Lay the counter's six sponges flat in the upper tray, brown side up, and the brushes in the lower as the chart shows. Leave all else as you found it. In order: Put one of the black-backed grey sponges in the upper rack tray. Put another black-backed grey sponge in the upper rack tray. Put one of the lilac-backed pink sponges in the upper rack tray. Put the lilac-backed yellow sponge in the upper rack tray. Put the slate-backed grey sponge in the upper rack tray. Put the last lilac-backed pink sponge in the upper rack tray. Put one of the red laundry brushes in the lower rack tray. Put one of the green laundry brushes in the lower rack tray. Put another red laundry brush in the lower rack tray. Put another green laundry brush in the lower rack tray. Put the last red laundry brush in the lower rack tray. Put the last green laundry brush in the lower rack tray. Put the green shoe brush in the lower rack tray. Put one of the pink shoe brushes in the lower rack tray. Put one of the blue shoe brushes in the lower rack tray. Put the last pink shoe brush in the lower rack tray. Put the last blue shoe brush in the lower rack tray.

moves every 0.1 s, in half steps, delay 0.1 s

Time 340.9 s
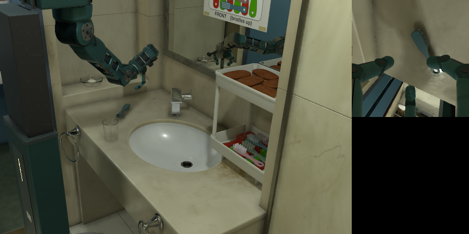C526 R447676708459591508527520406060t500462653i533519652m467519652e447635626

R502500499502500499500
hold
hold
R501510502e500510500
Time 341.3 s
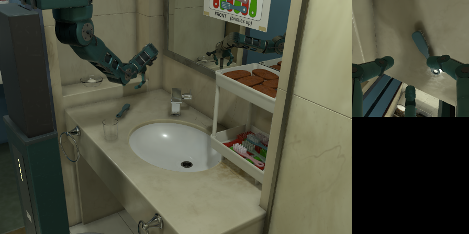C526 R447676708460591508528521406060t500462653i533519652m467519652e447634627

R500526500e500526500
R502542499e500538500
R502548499e500542500
R500550500e500542500
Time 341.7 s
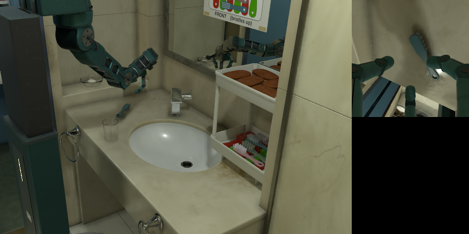C526 R448683708460591508528520406060t500462653i533519652m467519652e447639627

R500544500e500542500
R500530500e500542500
R500512500
hold
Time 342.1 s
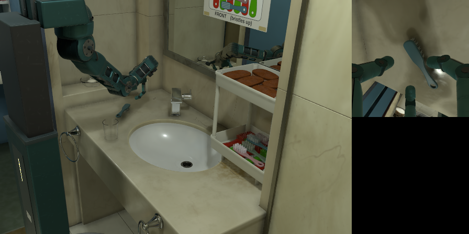C526 R448691708460591508528521406060t500462653i533519652m467519652e447648627

hold
hold
hold
R484514502
R468528504499500498500
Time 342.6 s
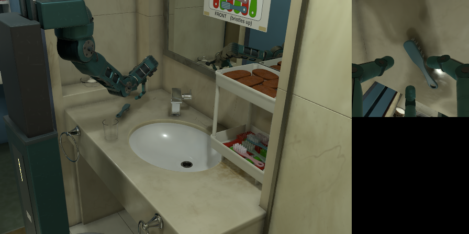C526 R448691708460591508528521406060t500462653i533519652m467519652e447649627

R464542505
R471550506
R482552503
R494548500
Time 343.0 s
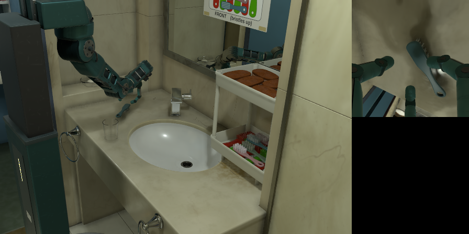C526 R441699709461592508528520406060t500462653i533519652m467519652e443651627

R500540500
R500530500
R500516500
hold
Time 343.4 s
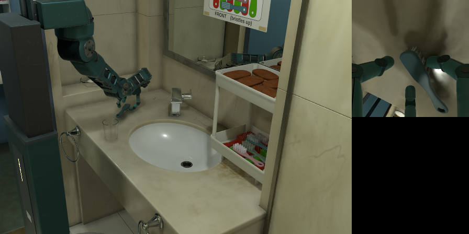C526 R440708709460592508528520406060t500462653i533519652m467519652e443650627

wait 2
Rt500503500i498499500m502499500
Rt500509500i493496500m507496500
Rt500512500i490494500m510494500
Rt500512500i490494500m510494500
